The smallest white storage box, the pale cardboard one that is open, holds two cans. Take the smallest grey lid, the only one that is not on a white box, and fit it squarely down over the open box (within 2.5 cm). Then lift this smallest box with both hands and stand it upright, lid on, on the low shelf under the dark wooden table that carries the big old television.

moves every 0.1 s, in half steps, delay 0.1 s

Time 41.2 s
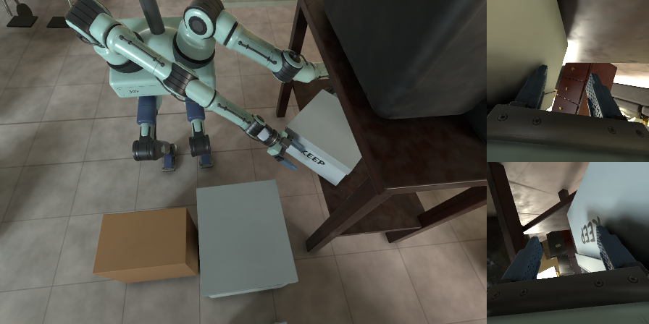C559 R561715380580552470543486589079e453641408 L627714436546554430578514561058e542651442

R515508524 L481512472
hold
hold
hold
hold
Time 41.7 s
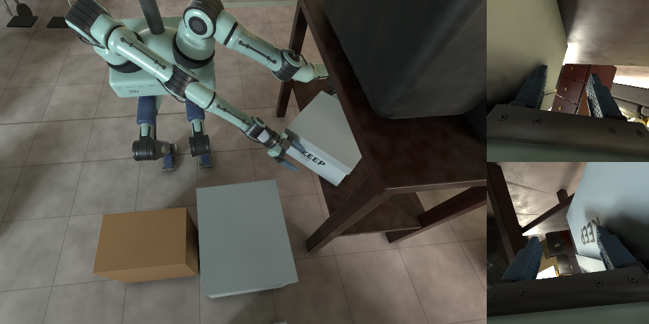C559 R561716380580552471542484589079e453644410 L627715436546554429578514562058e542651443

R504500509 L492502486498506501500
R497500500500500500500 L501500502500502500500
R491500494 L503500510500500500500
R486500495 L498502517501502502500
R476500505501500502500 L476506535505504506497e496508508
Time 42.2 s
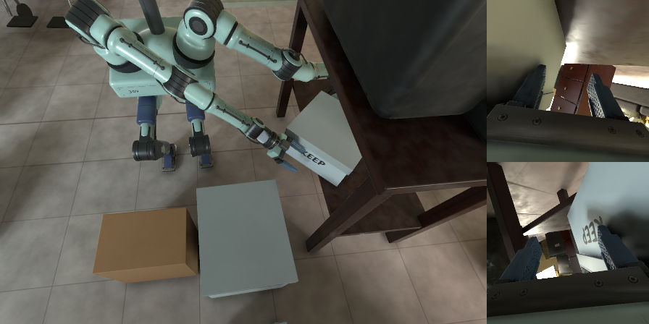C559 R560716379580552471542485589083e452643407 L628715437546554430577514562062e542651444

R466500515504500502500 L454510552508506514493
R458500527505500504500 L431512567512506519500
R451502534506500505500e479460446 L414516572513506520497
R450500540506500505500 L407518575514506522500
R450502540506500505500 L408516574512508523500
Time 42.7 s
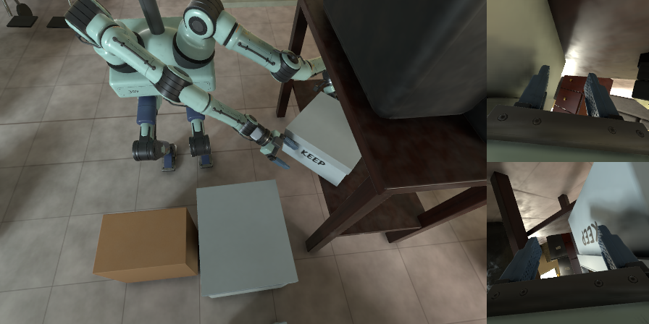C559 R551716385579555473543483589083e449635397 L614718450537564433577519560052e540654443

R462500536 L423514561510506520500
R476502531502500503500 L437510543508506514500e489518498
R494502529 L455506514
R508502527501500502500 L467502492504502505500
R514500525 L478502481
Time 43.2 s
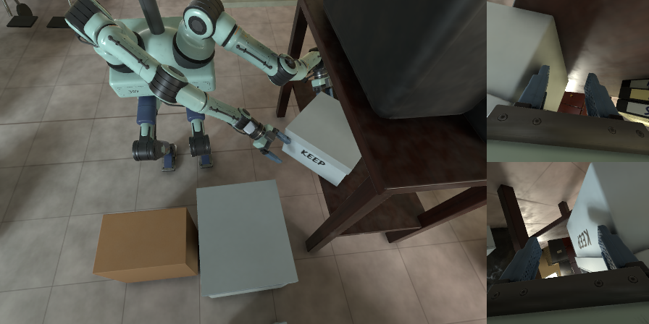C559 R547716391578557473543482588082e448631394 L602719457529571435578523559052e538657441

R516500525 L484502482
R521500524 L492502486
R528500527 L500502490497502502500
R540502533502494499500 L512504496
R550502537 L524504502497502502500
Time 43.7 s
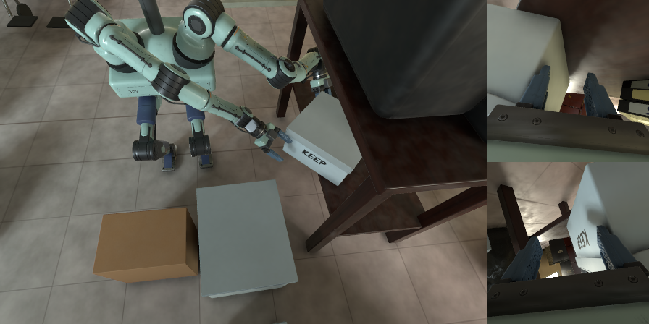C559 R549716392577557472544482588080e450632397 L602719458530571437576522561050e538656439

R561502541502492499500 L534502509497502502500
R568502544 L540502510497500502500
R566502545502492499500 L541504512
R562502543 L539504508
R551502542 L528504504497502502500
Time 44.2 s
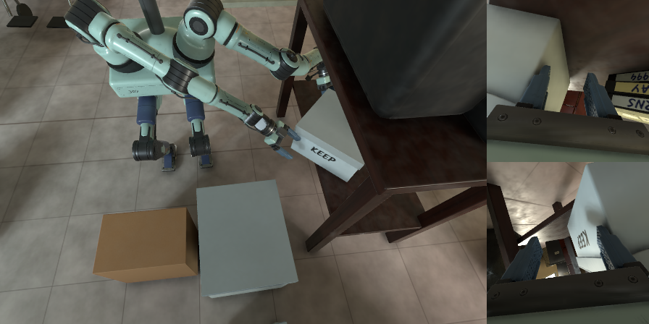C559 R560716395578557474542482589080e455636409 L611719463532572438575521563050e541653450

R540502537502494499500 L519504498
hold
hold
L495504484
hold
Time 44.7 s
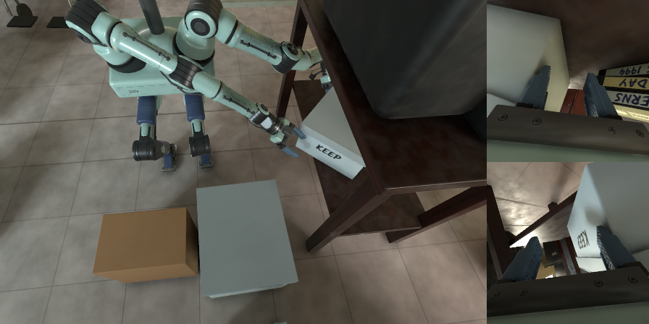C559 R564716397578557475541482589080e457639415 L614719465532572438574521564050e542652455

hold
hold
R503500510500498500500 L497502492498502501500
R496500498500500500500 L502500503500500500500
R488500491 L503500510501500502500
R477498490 L499502518505498504500
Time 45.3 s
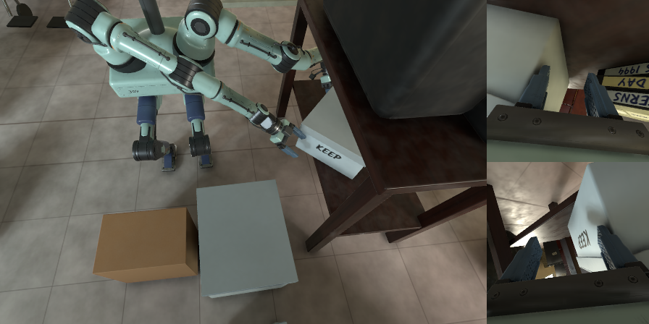C559 R563716396578557475542482589082e456639414 L615719465533572438574521564052e542652456

R453492488 L486504531513496508500
R429482486502496499500 L472506539523492510500e495512464
R404474489502494499500 L452508543529490516500e487520442
R388468491 L438510537533488518511
R378464494500496500500e425440391 L420512517530490517500
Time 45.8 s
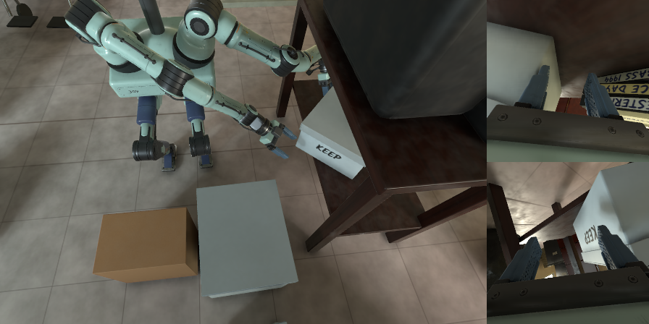C559 R548713394579557477540482590083e449628394 L608721473529583452569517571063e540654448

R376462495500496500497 L408512491525492516512
R376462495 L398512467520496513500
R385464497 L398510454514498512505e460512390
R405470497 L415510457510500510500e465504411
R432478496 L436508465
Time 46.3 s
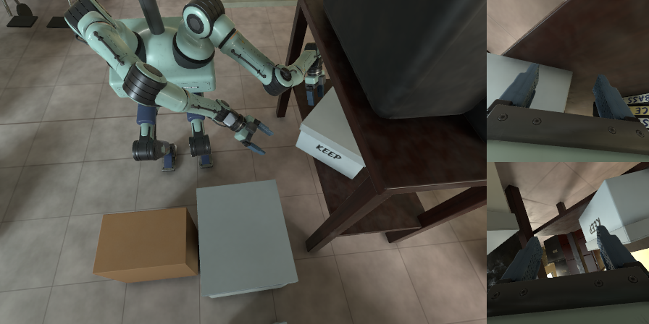C559 R524705393579557478538481591080e434618378 L589723468523591465565512575080e533659427

R460488497 L463506480504500505500
hold
hold
hold
hold
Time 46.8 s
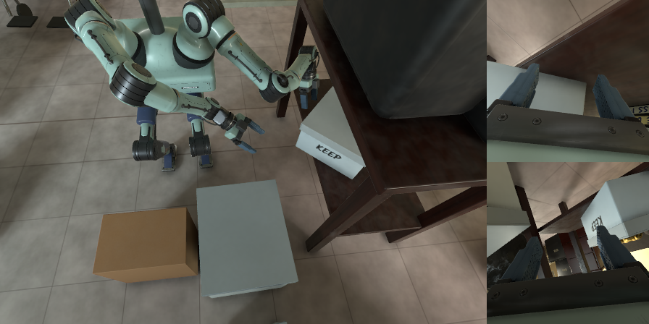C559 R519703393579557478538482591080e431616375 L584723465521592467564512575080e531659423

hold
L500500500
hold
hold
hold
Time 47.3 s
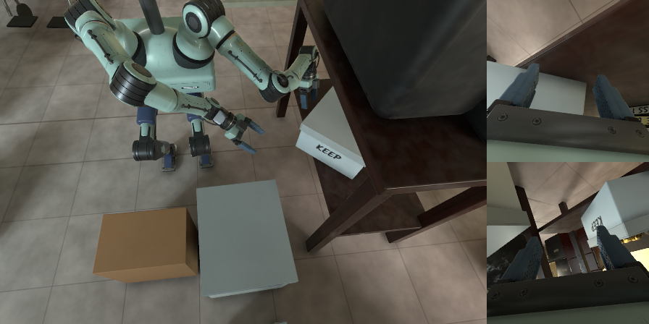C559 R519703393579557478538482591080e431616375 L584723465521592467564513575080e531659423

hold
hold
hold
hold
hold
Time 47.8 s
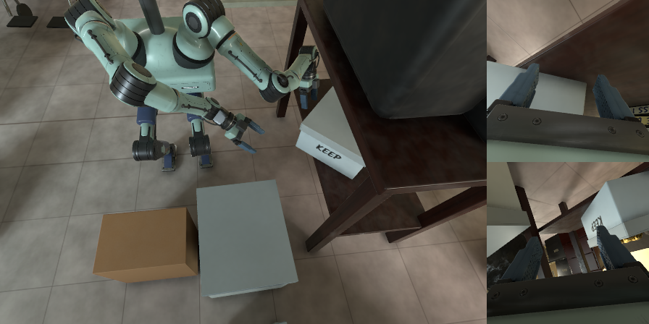C559 R519703393579557478538482591080e431616375 L584723465521592467564513575080e531659423

done
